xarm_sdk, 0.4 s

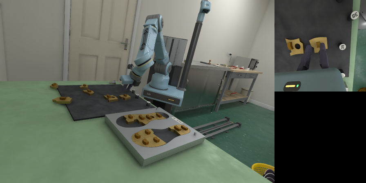R 546 -103 70, -25 -39 -89, -84 54 0, 24. Camera 1356 172 336, -92 -25 -31, -31 94 17
arm.set_servo_cartesian([545.8, -103.4, 69.8, -179.8, -27.7, -122.5])
arm.set_gripper_position(279)

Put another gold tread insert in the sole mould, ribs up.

arm.set_servo_cartesian([546.1, -103.5, 61.3, -179.8, -27.7, -122.5])
